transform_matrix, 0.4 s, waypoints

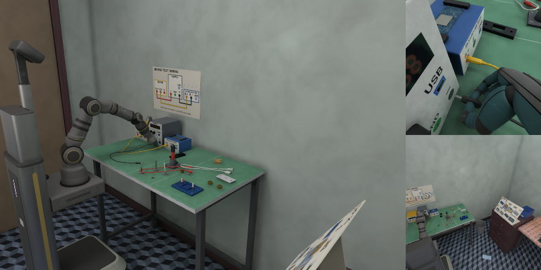R 573 -46 24, 58 32 -75, -8 -89 -44, 0, tips 16 29 90, 15 47 92, 5 38 53. Base. Camera -548 -1438 649, 71 63 -30, 67 -75 2
matrix: 0.813 -0.076 0.578 0.573 -0.314 -0.892 0.324 -0.046 0.491 -0.445 -0.749 0.024; gripper: 0.000; thumb: 0.016 0.029 0.090; index: 0.015 0.047 0.092; middle: 0.005 0.038 0.053
base: 0.000 0.000 0.000

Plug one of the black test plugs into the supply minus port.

matrix: 0.809 -0.059 0.585 0.582 -0.304 -0.894 0.330 -0.046 0.503 -0.445 -0.741 0.025; thumb: 0.016 0.035 0.088; index: 0.017 0.041 0.088
